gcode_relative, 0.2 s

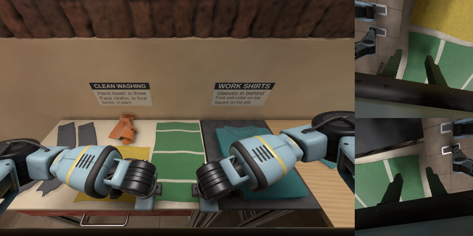R 294 -90 865, 11 0 -99, -99 0 -11, 47. L 298 92 865, 11 -1 -99, 99 -2 11, 47. Base. Head 0 44. Camera 138 0 1411, 72 0 -69, 0 -100 0

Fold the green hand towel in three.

T1 G91 G1 X0.6 Y-0.2 Z-16.1
T2 G91 G1 X2.0 Y0.3 Z-16.4
